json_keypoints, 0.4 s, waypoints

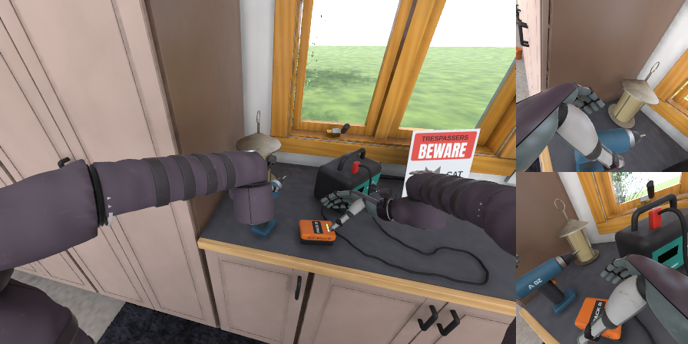R 609 -83 121, -15 80 -58, 98 18 -1, 108, tips 15 -20 139, 21 104 141, 4 104 141, -12 104 136, -28 107 120. L 583 141 222, 78 -28 -56, -34 -94 0, 95, tips 15 13 140, 21 -97 141, 4 -97 141, -12 -98 136, -27 -100 121. Camera 60 21 606, 82 20 -54, 24 -97 0
{"right": {"points": [627.3, -179.2, 189.8, 546.1, -94.1, 121.3, 672.6, -71.6, 119.9], "thumb": [15.2, -19.6, 139.2], "index": [21.0, 103.9, 140.6], "middle": [4.0, 103.9, 140.6], "ring": [-12.5, 104.2, 135.9], "little": [-28.0, 107.1, 120.1]}, "left": {"points": [489.1, 174.8, 289.0, 563.3, 87.2, 221.7, 602.1, 195.7, 221.9], "thumb": [14.9, 13.2, 139.9], "index": [21.0, -96.6, 140.8], "middle": [4.1, -97.4, 140.5], "ring": [-12.5, -97.9, 135.9], "little": [-27.3, -100.1, 120.9]}}

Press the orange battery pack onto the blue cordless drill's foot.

{"right": {"points": [627.0, -178.2, 184.8, 546.3, -93.4, 115.5, 672.6, -70.5, 115.2], "thumb": [15.4, -19.7, 139.2], "middle": [4.0, 103.8, 140.6], "ring": [-12.5, 104.0, 135.9]}, "left": {"points": [491.4, 173.0, 285.6, 565.4, 85.5, 218.1, 604.2, 193.6, 218.2], "thumb": [15.0, 13.5, 139.8], "middle": [4.0, -97.2, 140.5], "ring": [-12.5, -97.8, 135.9]}}
